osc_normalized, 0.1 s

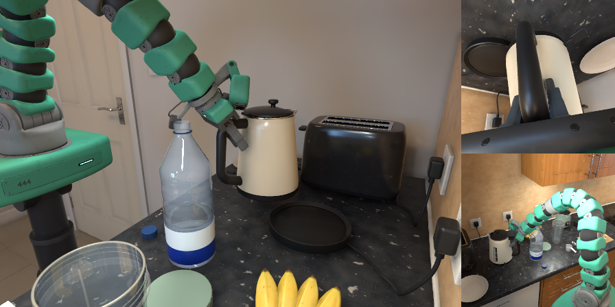R 587 185 185, 33 47 -82, -83 56 0, 24. Camera 906 -371 385, -49 80 -33, 86 52 -2

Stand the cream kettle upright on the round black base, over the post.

[0.073, -0.009, 0.007, -0.003, -0.002, -0.118, 1.00]
